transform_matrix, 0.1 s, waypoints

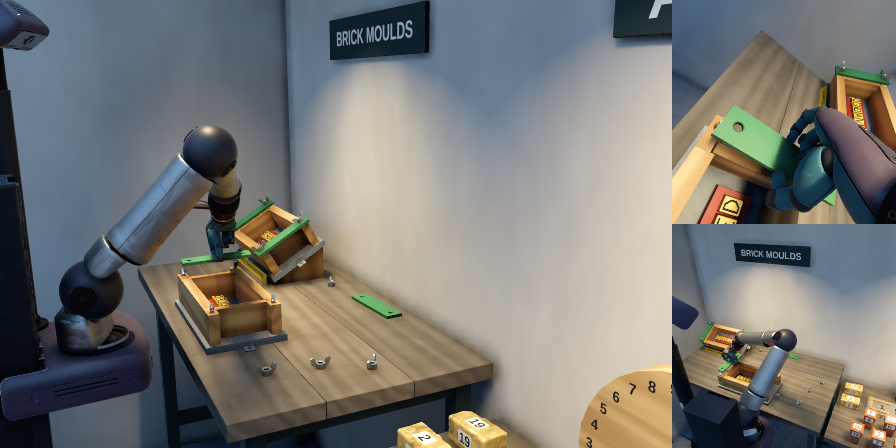R 404 324 117, 0 0 -100, 14 99 0, 24, tips 17 20 107, 17 73 108, 6 45 63, -10 42 56, -22 42 51. Base. Camera -68 -1269 575, 45 87 -22, 89 -46 -2
matrix: -0.989 0.145 0.004 0.404 0.145 0.989 -0.004 0.324 -0.004 -0.004 -1.000 0.117; gripper: 0.024; thumb: 0.017 0.020 0.107; index: 0.017 0.073 0.108; middle: 0.006 0.045 0.063; ring: -0.010 0.042 0.056; little: -0.022 0.042 0.051
base: 0.000 0.000 0.000

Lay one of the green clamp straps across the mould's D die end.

matrix: -0.998 0.066 -0.002 0.389 0.066 0.998 0.002 0.336 0.002 0.002 -1.000 0.109; gripper: 0.009; thumb: 0.018 0.038 0.101; index: 0.020 0.057 0.101; middle: 0.007 0.044 0.063; ring: -0.009 0.041 0.057; little: -0.021 0.040 0.052
base: 0.000 0.001 0.000
